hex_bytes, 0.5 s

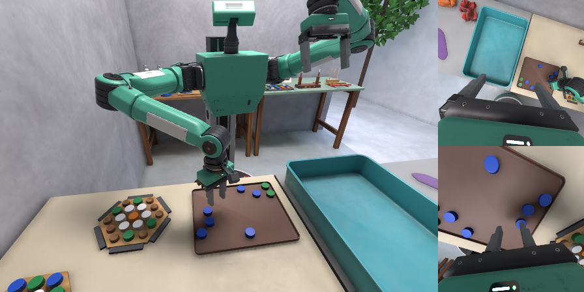R -12 466 479, 0 100 0, -75 0 -66, 38. L 288 83 576, 13 92 -36, -96 3 -27, 110. Base. Camera 1313, 0 50 87, 100 1 0

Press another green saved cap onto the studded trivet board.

A3525C82880D805596A6B8007FC801800800800000800800800
